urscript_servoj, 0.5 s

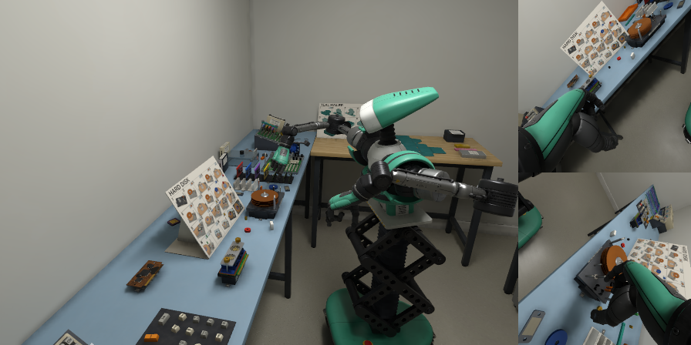R joints 124 75 -110 115 104 -62 -48, 477 -257 136, 26 -24 -93, 20 96 -19, 41, tips 15 8 124, 15 85 126, 6 43 75, -10 41 66, -21 39 60. L joints 81 121 -55 125 123 -67 -23, 331 399 221, -1 0 -100, -86 50 1, 38, tips 15 -10 125, 15 -83 126, 6 -43 74, -10 -40 66, -22 -39 59. Torso joints 233. Base. Camera 591 1297 762, -1 -93 -37, -100 2 -2
servoj([2.1593, 1.3079, -1.9127, 2.0053, 1.8212, -1.0850, -0.8447]) # right
rq_move(146) # right
set_thumb([0.015, 0.008, 0.124]) # right
set_index([0.015, 0.085, 0.126]) # right
set_middle([0.006, 0.043, 0.075]) # right
set_ring([-0.010, 0.041, 0.066]) # right
set_little([-0.021, 0.039, 0.060]) # right
servoj([1.4060, 2.1169, -0.9605, 2.1840, 2.1489, -1.1704, -0.4085]) # left
rq_move(153) # left
set_thumb([0.015, -0.010, 0.125]) # left
set_index([0.015, -0.083, 0.126]) # left
set_middle([0.006, -0.043, 0.074]) # left
set_ring([-0.010, -0.040, 0.066]) # left
set_little([-0.022, -0.039, 0.059]) # left
set_torso([0.233])
set_base([0.000, 0.000, 0.0000])

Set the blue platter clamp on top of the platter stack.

servoj([2.0555, 1.4955, -1.9278, 1.9001, 1.6888, -0.9351, -0.3062]) # right
rq_move(144) # right
set_index([0.014, 0.085, 0.126]) # right
set_middle([0.006, 0.043, 0.074]) # right
set_little([-0.021, 0.039, 0.059]) # right
servoj([1.4056, 2.1165, -0.9599, 2.1840, 2.1481, -1.1707, -0.4080]) # left
set_index([0.015, -0.084, 0.126]) # left
set_middle([0.006, -0.044, 0.074]) # left
set_little([-0.021, -0.039, 0.060]) # left
set_base([0.000, 0.000, -0.0001])
